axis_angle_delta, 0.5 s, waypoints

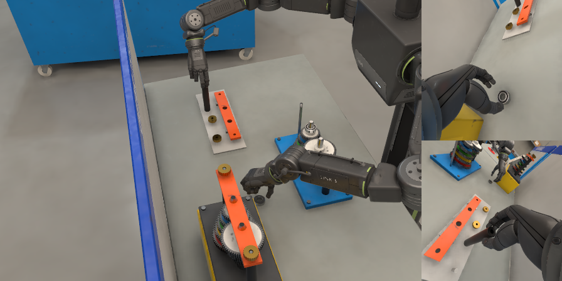R 588 -244 131, 0 0 -100, 8 100 0, 20, tips 13 23 105, 20 55 106, 5 55 106, -8 34 56, -18 33 50. L 527 199 47, 0 0 -100, -76 65 0, 42, tips 12 -12 105, 20 -66 105, 6 -67 106, -8 -34 55, -18 -33 50. Base. Camera 756 980 1047, -10 -71 -70, -97 21 -8

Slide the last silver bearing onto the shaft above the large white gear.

right position: 0.0 0.0 0.3; gripper: 0.0; thumb: 0.2 1.9 -0.6; index: -0.1 -1.0 -0.3; middle: 0.0 -0.9 -0.4; ring: 0.0 0.0 -0.4; little: 0.1 0.0 -0.2
left position: 0.0 0.0 0.0; gripper: 4.2; thumb: 0.0 0.0 0.0; index: 0.0 0.1 0.0; middle: 0.0 0.0 0.0; ring: 0.0 0.0 -0.1; little: 0.0 0.0 0.0
